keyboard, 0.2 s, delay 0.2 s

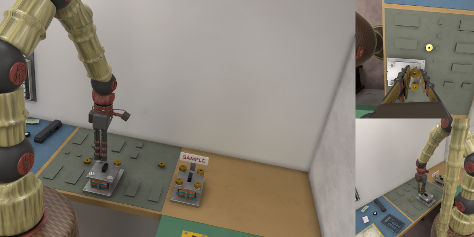R -183 784 1159, 0 100 0, 6 0 100, 26. Base. Camera 883, 6 47 88, 99 -12 0

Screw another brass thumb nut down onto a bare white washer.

> a7 s22 q17 x4
